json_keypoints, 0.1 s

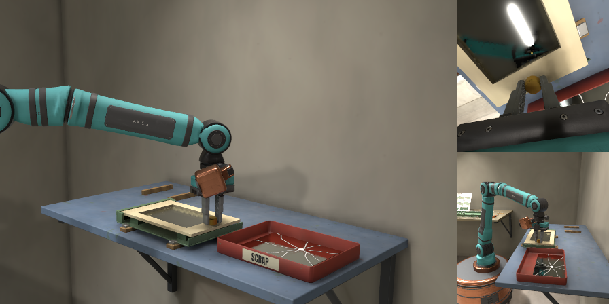R 691 -307 62, 0 0 -100, 99 -14 0, 27. Base. Camera -182 -1445 492, 62 76 -17, 78 -63 1
{"arm": {"points": [691.7, -307.1, 181.9, 668.2, -303.7, 62.0, 714.4, -310.2, 61.8]}, "base": [0.0, 0.0, 0.000]}

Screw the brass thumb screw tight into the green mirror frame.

{"arm": {"points": [691.6, -308.1, 181.4, 683.7, -301.1, 61.5, 698.7, -314.3, 61.4]}, "base": [0.2, 0.0, 0.000]}
